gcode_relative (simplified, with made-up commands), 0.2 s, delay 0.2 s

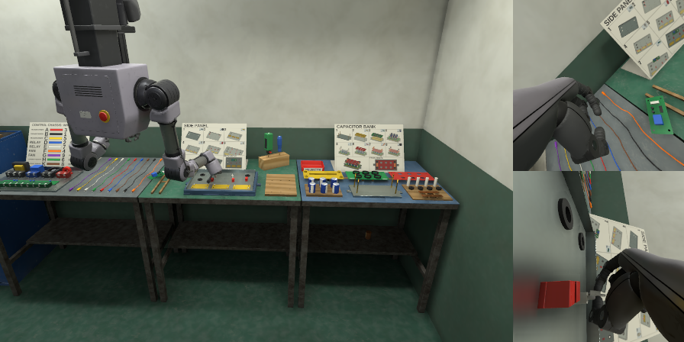R 596 -157 827, 78 -14 -61, 38 88 28, 1, tips 16 32 108, 21 53 110, 5 45 63, -12 43 56, -28 40 51. L 461 309 1006, 0 1 -100, -100 0 0, 9, tips 15 -29 108, 22 -63 110, 5 -44 74, -11 -40 66, -27 -38 60. Base. Camera -1017 -949 1599, 87 29 -40, 32 -95 -1

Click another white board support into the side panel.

T1 G91 G1 X-2.2 Y-0.2 Z-5.1 A-0.3 B0.4 C0.5 S0.2
T2 G91 G1 X0.0 Y0.0 Z0.0 A0.0 B0.0 C0.0 S8.8
